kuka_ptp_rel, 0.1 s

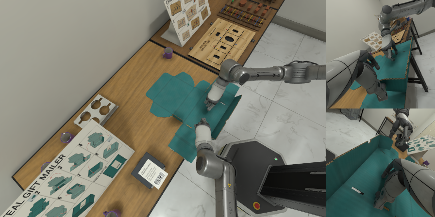R joints 27 24 -36 101 61 -77 -42, 547 -63 737, 1 1 -100, 1 100 1, 30, tips 14 19 122, 16 82 123, 7 47 80, -11 44 72. L joints 24 58 -61 121 29 -22 26, 515 126 801, 16 -33 -93, -57 74 -36, 31, tips 14 -18 122, 16 -83 123, 7 -47 80, -10 -44 71. Torso joints 719. Base. Camera 528 393 1548, 27 -31 -91, -81 -58 -4

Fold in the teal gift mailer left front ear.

R: GRIP(34.8)
L: PTP_REL {A1 4.83, A2 0.39, A3 -4.99, A4 -1.03, A5 3.74, A6 3.38, A7 -2.97}
L: GRIP(29.4)
